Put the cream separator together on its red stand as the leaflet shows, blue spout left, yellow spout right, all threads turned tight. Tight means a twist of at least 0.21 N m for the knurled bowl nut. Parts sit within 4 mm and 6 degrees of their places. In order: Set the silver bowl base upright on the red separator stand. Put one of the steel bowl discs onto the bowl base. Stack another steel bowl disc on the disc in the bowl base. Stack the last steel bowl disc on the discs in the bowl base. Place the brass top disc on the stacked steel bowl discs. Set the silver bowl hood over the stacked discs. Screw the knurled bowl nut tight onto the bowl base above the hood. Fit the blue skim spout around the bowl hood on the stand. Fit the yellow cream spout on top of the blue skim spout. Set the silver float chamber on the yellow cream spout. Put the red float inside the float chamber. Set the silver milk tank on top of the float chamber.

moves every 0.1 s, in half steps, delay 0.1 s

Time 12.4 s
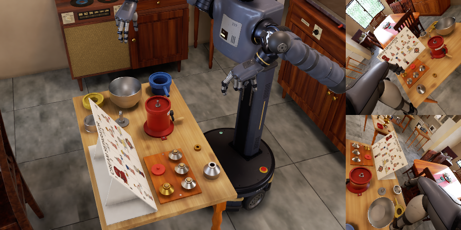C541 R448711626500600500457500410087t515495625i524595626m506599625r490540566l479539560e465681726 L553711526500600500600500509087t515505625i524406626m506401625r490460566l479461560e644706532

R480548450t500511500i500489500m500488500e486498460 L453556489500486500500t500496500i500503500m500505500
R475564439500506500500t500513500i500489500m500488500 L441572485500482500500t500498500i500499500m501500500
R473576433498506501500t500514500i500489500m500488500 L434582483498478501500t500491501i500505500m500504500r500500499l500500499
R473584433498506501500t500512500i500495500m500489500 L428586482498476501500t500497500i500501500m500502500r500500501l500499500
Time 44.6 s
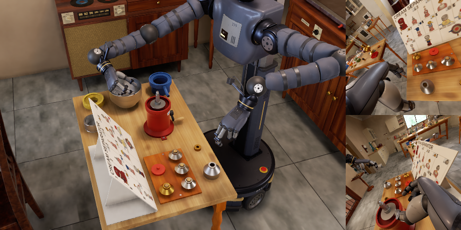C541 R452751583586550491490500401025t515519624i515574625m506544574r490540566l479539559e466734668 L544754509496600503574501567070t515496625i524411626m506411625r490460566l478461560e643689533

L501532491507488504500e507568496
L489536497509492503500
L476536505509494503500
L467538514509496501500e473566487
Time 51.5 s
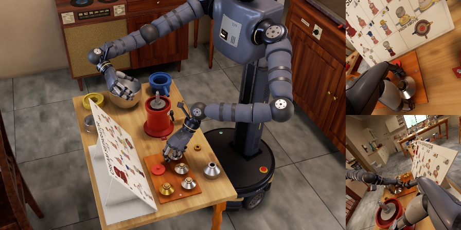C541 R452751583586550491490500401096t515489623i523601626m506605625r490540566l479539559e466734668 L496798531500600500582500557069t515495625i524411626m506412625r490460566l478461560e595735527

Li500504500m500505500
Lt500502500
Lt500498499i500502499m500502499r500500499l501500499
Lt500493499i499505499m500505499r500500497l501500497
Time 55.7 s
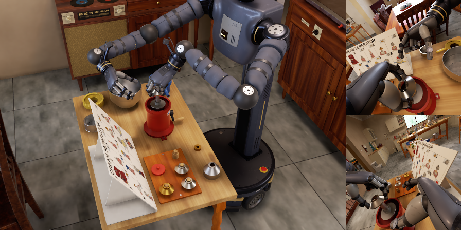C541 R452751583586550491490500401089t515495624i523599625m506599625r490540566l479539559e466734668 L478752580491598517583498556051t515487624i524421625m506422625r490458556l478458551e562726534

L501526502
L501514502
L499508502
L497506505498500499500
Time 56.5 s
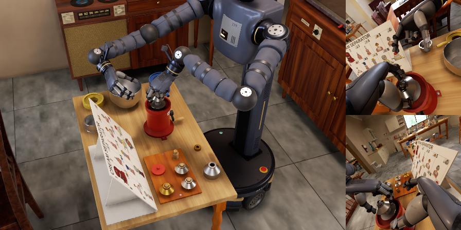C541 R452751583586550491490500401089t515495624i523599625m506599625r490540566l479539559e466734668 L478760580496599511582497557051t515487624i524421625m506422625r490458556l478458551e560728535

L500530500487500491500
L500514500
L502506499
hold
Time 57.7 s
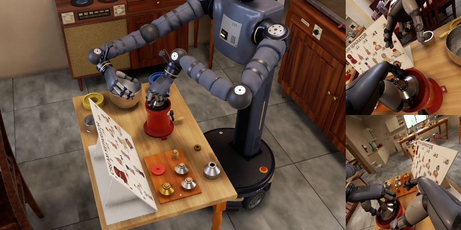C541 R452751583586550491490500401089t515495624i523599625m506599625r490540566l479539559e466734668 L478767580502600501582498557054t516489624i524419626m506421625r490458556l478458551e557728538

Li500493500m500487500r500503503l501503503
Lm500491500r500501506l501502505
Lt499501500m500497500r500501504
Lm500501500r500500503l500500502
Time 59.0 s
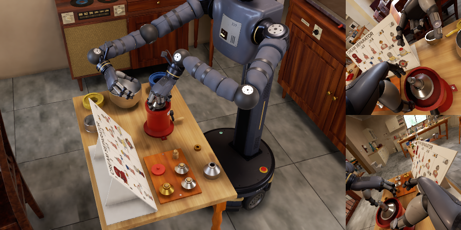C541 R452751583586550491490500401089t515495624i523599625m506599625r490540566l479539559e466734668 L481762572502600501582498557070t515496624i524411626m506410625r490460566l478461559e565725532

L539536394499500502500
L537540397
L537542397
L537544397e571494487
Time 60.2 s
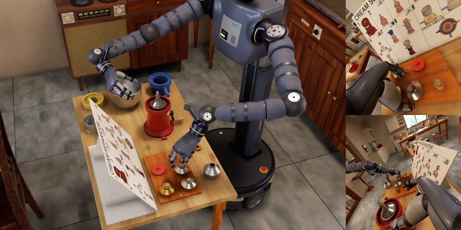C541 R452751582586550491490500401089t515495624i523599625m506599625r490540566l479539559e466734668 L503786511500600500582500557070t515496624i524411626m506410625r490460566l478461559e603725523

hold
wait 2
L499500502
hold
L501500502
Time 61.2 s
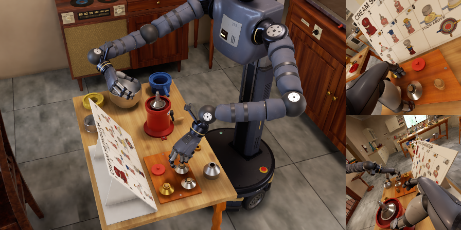C541 R452751583586550491490500401089t515495624i523599625m506599625r490540566l479539559e466734667 L503786512500600500582500557070t515496624i524411626m506410625r490460566l478461559e603726523

L500540500
L500546500
L500542500
L501532502
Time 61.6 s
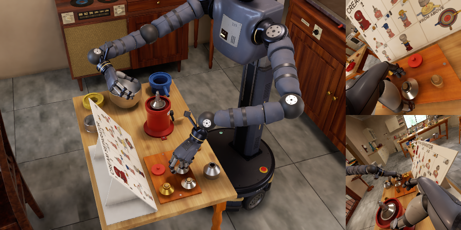C541 R452751582586550491490500401089t515495624i523599625m506599625r490540566l479539559e466734667 L502795512500600500582500557070t515496624i524411626m506410625r490460566l478461559e602729524

L500516500
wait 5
L502500499
hold
hold
hold
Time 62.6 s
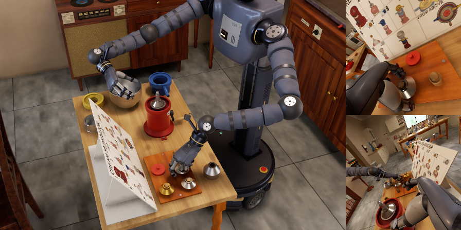C541 R452751583586550491490500401089t515495624i523599625m506599625r490540566l479539559e466734667 L503798511500600500582500557070t515496624i524411626m506410625r490460566l478461559e602731525

Lt500491500i499508500m500508500
Lt500497500i499500500m500501500
Lt500493500i499502500m500503500r500500499l501500499
Lt500496500i500504500m500505500r499500500l501500500
Lm500505500
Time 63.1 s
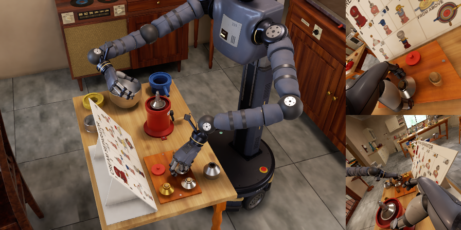C541 R452751583586550491490500401089t515495624i523599625m506599625r490540566l479539559e466734667 L503798511500600500582500557061t515490624i523414626m506414625r490460566l479461559e602731525

Lt500496500m500505500r500500501l500500501
Lt500496500i500504500m500504500
Lt500497500i500501500m500501500r500500499
Lt501493500i500503500m500502500r500500497l500500498
Lt501491499i500504499m500502499l501500497
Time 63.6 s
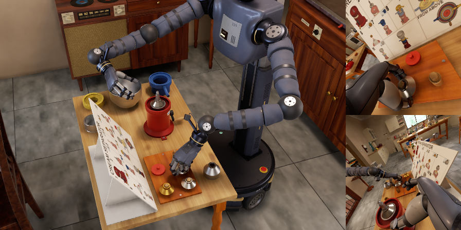C541 R452751583586550491490500401089t515495624i523599625m506599625r490540566l479539559e466734667 L503798511500600500582500557053t515487624i524419626m506420625r490460566l479461560e602731525

Lt501490499i500506499m500504499r500500497
Lm500505499r500500497l501499497
Li499507500r500500497
Lt500491499r500500497l500500498
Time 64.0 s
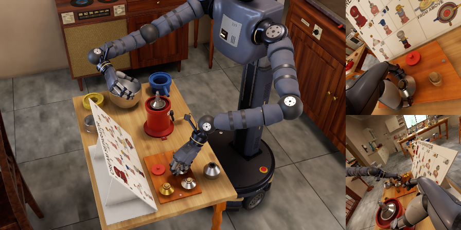C541 R452751583586550491490500401089t515495624i523599625m506599625r490540566l479539559e466734667 L503798511500600500582500557051t515485624i524419625m506421625r490460562l479460556e602731525

Lr500500497l500500498
hold
L500492500i499506499r500499497l500499498
L500480500
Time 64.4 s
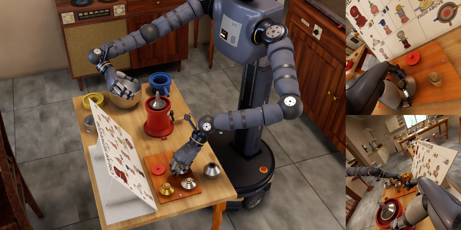C541 R452751583586550491490500401089t515495624i523599625m506599625r490540566l479539559e466734667 L503798511500600500582500557051t515486624i524420626m506421625r490460559l479460553e602731525

L500470500
L501462502r500499499l500499499
L495452512
L488444531502500501500
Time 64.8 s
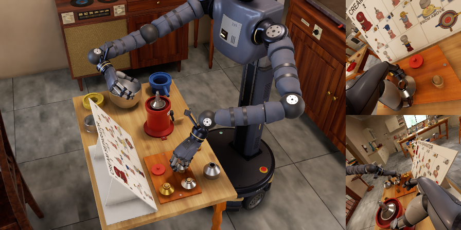C541 R452751583586550491490500401089t515495624i523599625m506599625r490540566l479539559e466734667 L503791512500600500582500557051t515486624i523420625m506421625r490459557l478459552e603729524

L480438552505500503500r499499499l500500499e490482495
L474430573506500505500e482482495
L470430587507500504500e470486497
L467432590507500504500
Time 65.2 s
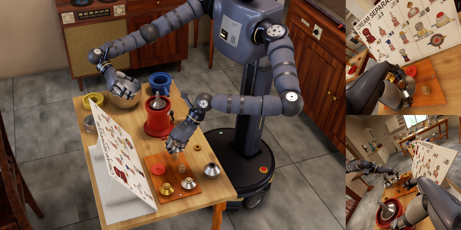C541 R452751583586550491490500401089t515495624i523599625m506599625r490540566l479539559e466734667 L498776525497600503582501557051t515486624i523420625m506421625r490458556l478458551e601725523

L467434592505500503500
L467436592505502503500
L467438592507502504500
L466440594507500504500e434486510
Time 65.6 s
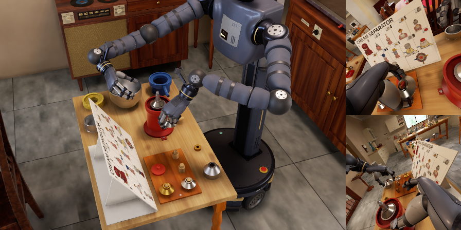C541 R452751583586550491490500401089t515495624i523599625m506599625r490540566l479539559e466734667 L490762545494600508583500556051t515486624i523420625m506421625r490458556l478458551e590723523

L467444596507500504500e426484517
L465448598506500505500e423486522
L467456596506500505500
L469466589505500503500
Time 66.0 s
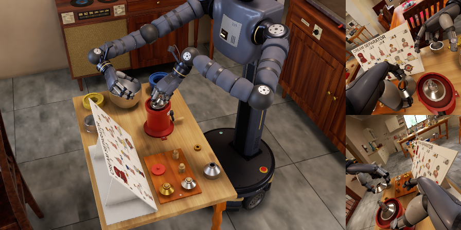C541 R452751583586550491490500401089t515495624i523599625m506599625r490540566l479539559e466734667 L483750567491599513582500557051t515486624i523420625m506421625r490458556l478458551e574720527

L475484568505500503500
L485504540
L495512516
L499508504
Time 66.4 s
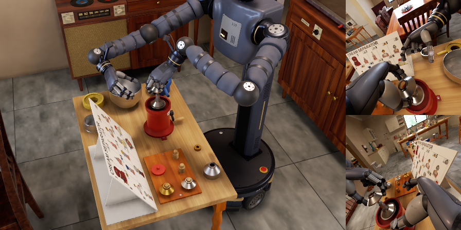C541 R452751583586550491490500401089t515495624i523599625m506599625r490540566l479539559e466734667 L478748580489598515582500557051t515486624i523420625m506421625r490458556l478458551e562720532

hold
hold
hold
L503520497496500499500
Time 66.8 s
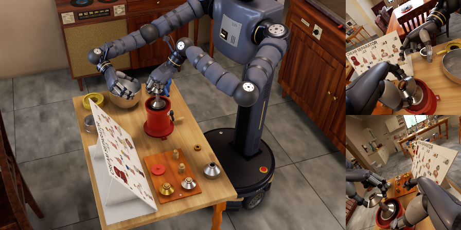C541 R452751583586550491490500401089t515495624i523599625m506599625r490540566l479539559e466734667 L478748580489598515582500557051t515486624i523420625m506421625r490458556l478458551e561721533

L505540494493500498500
L505544496
L502538499498500501500
L500526500
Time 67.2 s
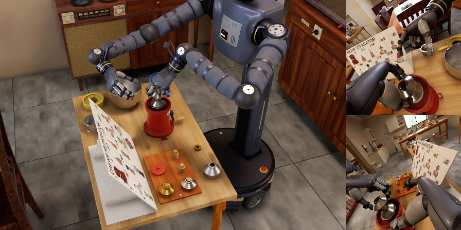C541 R452751583586550491490500401089t515495624i523599625m506599625r490540566l479539559e466734667 L478756579490599512582501557051t515486624i523420625m506421625r490458556l478458551e562724533

L501514502e502500499
L499508502
L497506505498500499500
L497508505492500494500
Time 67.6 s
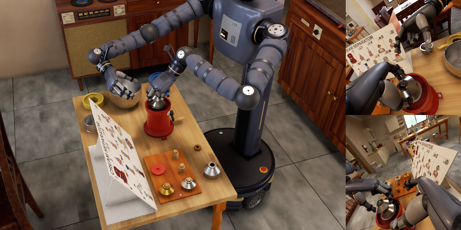C541 R452751583586550491490500401089t515495624i523599625m506599625r490540566l479539559e466733667 L478759580490599512582502557051t515486624i523420625m506421625r490458556l478458551e563725533

L499510502486500490500
L500522500481500487500
L500532500479500486500
L500526500485500492500
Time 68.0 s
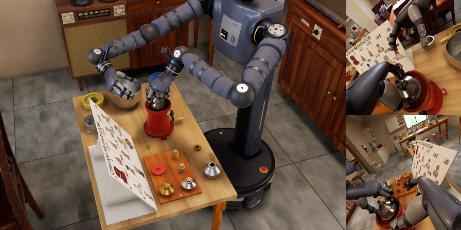C541 R452751583586550491490500401089t515495624i523599625m506599625r490540566l479539559e466733667 L478763580498600500583501556051t515486624i523420625m506421625r490458556l478458551e558725536

L500514500495500497500
L502506499
hold
hold
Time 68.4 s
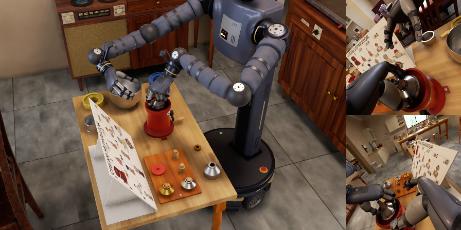C541 R452751583586550491490500401089t515495624i523599625m506599625r490540566l479539559e466733667 L478766580501600496583502556051t515486624i523420625m506421625r490458556l478458551e556725538

hold
Lt500495500i500503500m500502500
Lt501500500i500500501m500501500
Lt500502500i500498500m500498500
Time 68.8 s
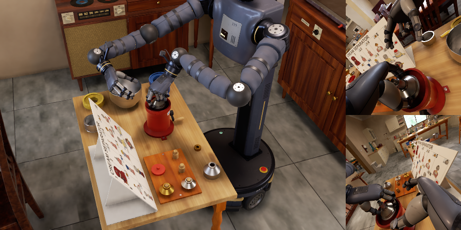C541 R452751583586550491490500401089t515495624i523599625m506599625r490540566l479539559e466733667 L478766580501600496583501556051t515486624i524419625m506421625r490458556l478458551e556725538

Lt500503500i500497500m500497500
Lt500504500i500496500m500496500
Lt500508500i500493500m500492500r500501502l500501501
L500500500m500493500r500501506l501503503
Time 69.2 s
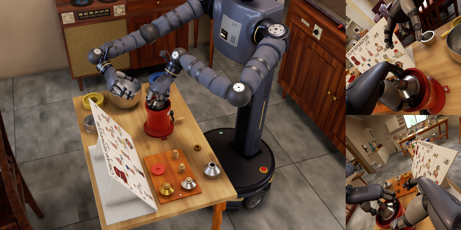C541 R452751583586550491490500401089t515495624i523599625m506599625r490540566l479539559e466733667 L478766580501600496583501556059t515490624i524415626m506417625r490458556l478458551e556725538

Lr500501505l501502505
Lm500498500
Lr500500502
Lr500500502l500500502
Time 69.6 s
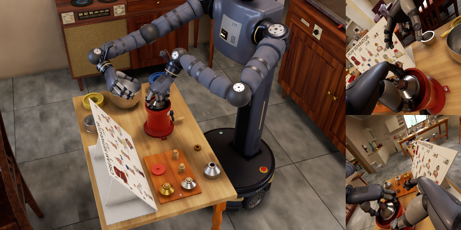C541 R452751583586550491490500401089t515495624i523599625m506599625r490540566l479539559e466733667 L478766580501600496583501556070t515496624i524411626m506411625r490459562l478461556e556725538

hold
L500494500r500500502
L500482500r500500502l501500502
L506478486r500500502
L516484455r500500502
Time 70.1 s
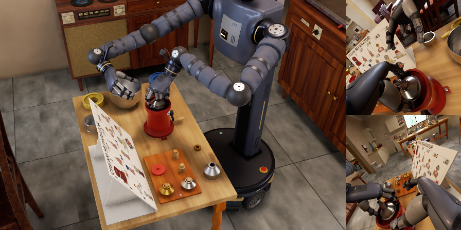C541 R452751583586550491490500401089t515495624i523599625m506599625r490540566l479539559e466733667 L478764579501600496583502556070t515496624i524411626m506411625r490459564l478461558e556725538

L527496425502500499500l500500501e562488458
L534510406502500501500e580492455
L536520399e588496458
L535524397
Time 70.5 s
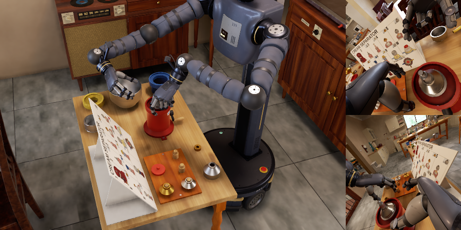C541 R452751582586550491490500401089t515495624i523599625m506599625r490540566l479539559e466734668 L485764562500600497583501556070t515496624i524411626m506411625r490459566l478461559e568723530

L536528399502500499500
L536530399
L536530399
L536530399
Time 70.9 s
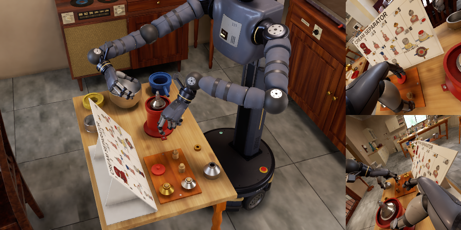C541 R452751583586550491490500401089t515495624i523599625m506599625r490540566l479539559e466734668 L493771539501600498583500556070t515496624i524411626m506411625r490459566l478461559e587723524

L534530400502500501500e560492492
L534530400e551490495
L534530398e541494498
L536532399e535498500
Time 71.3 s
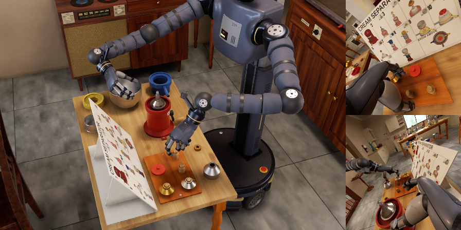C541 R452751583586550491490500401089t515495624i523599625m506599625r490540566l479539559e466734668 L500778516500600499583500556070t515496624i524411626m506411625r490459566l478461559e600722522

L534532406e525500501
L529528418501498502500
L522520437
L514514458500500500500
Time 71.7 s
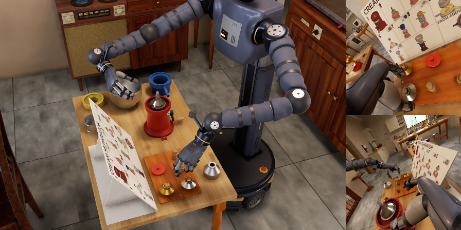C541 R452751582586550491490500401089t515495624i523599625m506599625r490540566l479539559e466733668 L507784498500600500582500557070t515496624i524411626m506411625r490459566l478461559e606721522

L508506477
hold
hold
hold
hold
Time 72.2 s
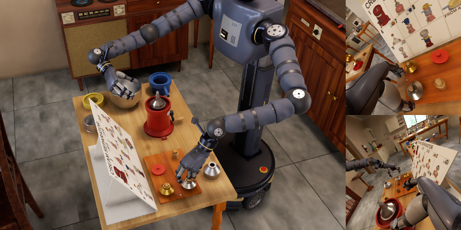C541 R452751583586550491490500401089t515495624i523599625m506599625r490540566l479539559e466734667 L509786492500600500583500556070t515496624i524411626m506411625r490459566l478461559e607722522

L500514500
L498528501
L498540501
L500546500
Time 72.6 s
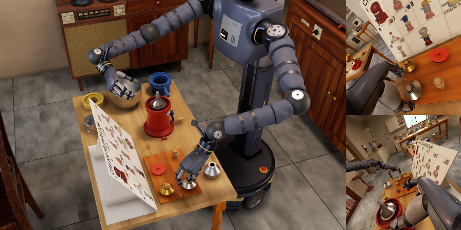C541 R452751583586550491490500401089t515495624i523599625m506599625r490540566l479539559e466734667 L509790492500600500582500557070t515496624i524411626m506411625r490459566l478461559e606723523

L501542502
L502534501
L500518500
hold
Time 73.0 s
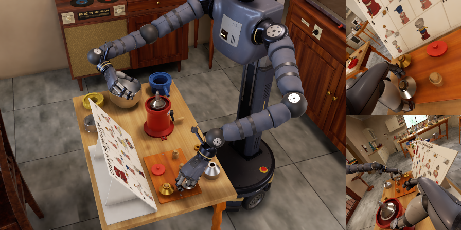C541 R452751583586550491490500401089t515495624i523599625m506599625r490540566l479539559e466734667 L509798492500600500582500557070t515496624i524411626m506411625r490459566l478461559e605727524

hold
L501498502
Lt500496500i500504500m500504500
Lt500488500i500511500m500511500
Lt500497500i500502500m500504500
Lt500495500i500501500m500502500r500500499l501500499
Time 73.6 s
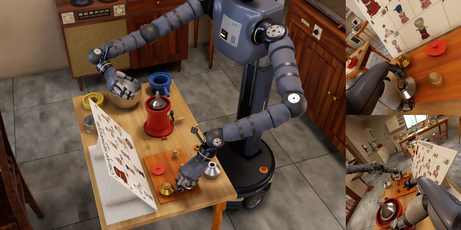C541 R452751583586550491490500401089t515495624i523599625m506599625r490540566l479539559e466734667 L509798492500600500583500557062t515492625i524415626m506415625r490459566l478461559e604727524

Li500503500m500503500r500501500l501500500
Lt500496500i500504500m500505500
Lt500496500i500505500r500500501l500500501
Lt500498500i500501500m500499500
